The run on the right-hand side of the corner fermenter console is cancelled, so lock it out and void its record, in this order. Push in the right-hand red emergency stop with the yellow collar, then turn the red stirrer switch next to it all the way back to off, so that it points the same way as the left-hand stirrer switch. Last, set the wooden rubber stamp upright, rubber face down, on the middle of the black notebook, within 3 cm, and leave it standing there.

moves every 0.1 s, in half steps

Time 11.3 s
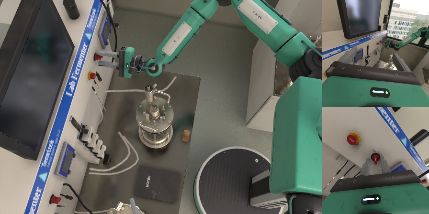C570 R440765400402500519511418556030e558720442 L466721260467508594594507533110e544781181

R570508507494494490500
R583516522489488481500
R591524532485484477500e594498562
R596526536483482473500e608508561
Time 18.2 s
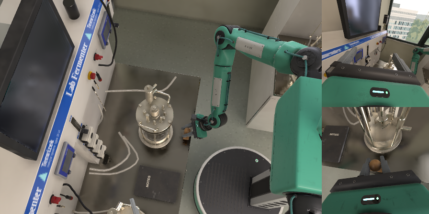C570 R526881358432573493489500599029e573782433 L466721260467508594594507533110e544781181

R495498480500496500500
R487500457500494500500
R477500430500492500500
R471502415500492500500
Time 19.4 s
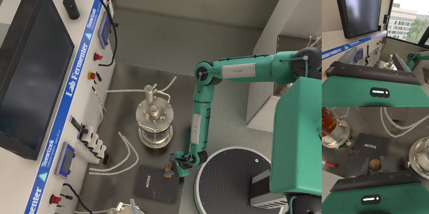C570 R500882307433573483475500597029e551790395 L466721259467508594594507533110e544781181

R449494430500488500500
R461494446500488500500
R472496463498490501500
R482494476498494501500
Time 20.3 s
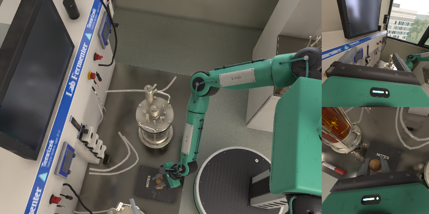C570 R491881295435572478467500595029e546788382 L466721260467508594594507533110e544781181

R495514503
R486528503
R485532502500498500500
R491526500
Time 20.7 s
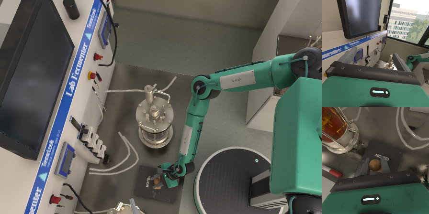C570 R488886295435573477467500594029e547790379 L466721260467508594594507533110e544781181

R497522499
R501518502
R503510501
hold
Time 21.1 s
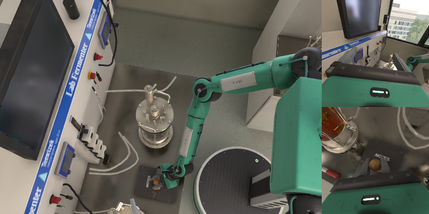C570 R488889295435572477467500594029e548792377 L466721260467508594594507533110e544781181

hold
hold
R504506503500500500531
hold
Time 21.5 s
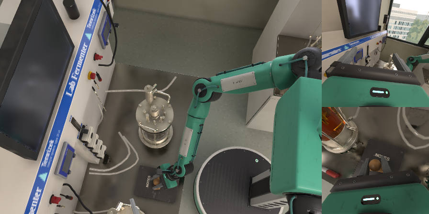C570 R488890295435573477467500594044e548792377 L466721260467508594594507533110e544781181

hold
hold
R509486504
R521468509
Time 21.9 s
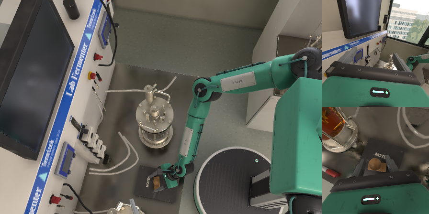C570 R489888296435572477467500594060e548792378 L466721259467508594594507533110e544781181

R533450514500500500520e485474538
R544438517e482468546
R550426520
R557416521
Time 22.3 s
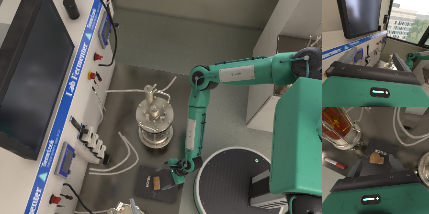C570 R498875299435573477467500594080e546786388 L466721260467508594594507533110e544781181

R555416520
R548426517
R537444514
R526462510
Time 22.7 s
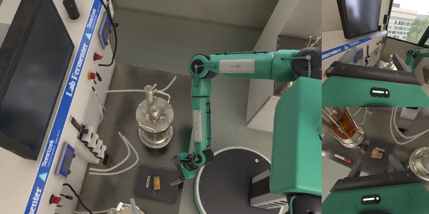C570 R507862302435573477466500594080e544780397 L466721260467508594594507533110e544781181

R515476506
hold
hold
hold
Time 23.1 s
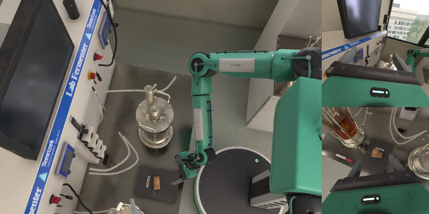C570 R508860302435573477467500594080e544779399 L466721260467508594594507533110e544781181

hold
hold
hold
hold
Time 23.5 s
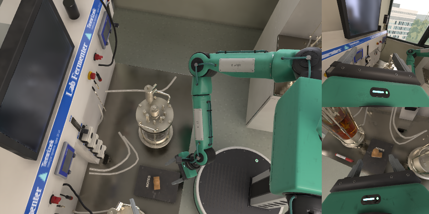C570 R508860302435573477467500594080e544779399 L466721260467508594594507533110e544781181

hold
hold
hold
hold
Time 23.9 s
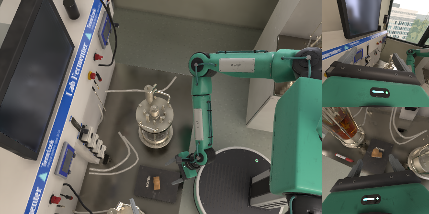C570 R508860302435573477467500594080e544779399 L466721260467508594594507533110e544781181

done
